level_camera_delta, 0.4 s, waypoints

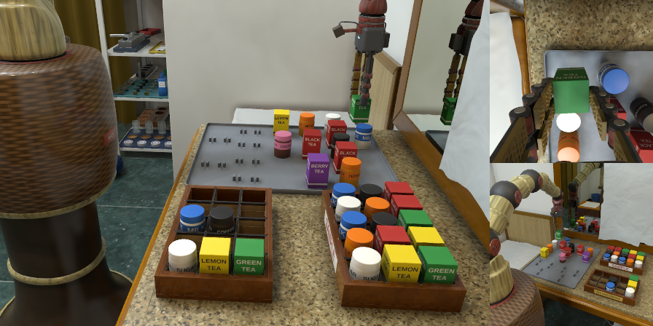R 318 333 1105, 1 100 0, 0 0 -100, 41. Base. Camera 459, 1 44 90, 100 -2 0

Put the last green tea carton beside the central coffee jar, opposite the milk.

R461458437500501501498 B500500500
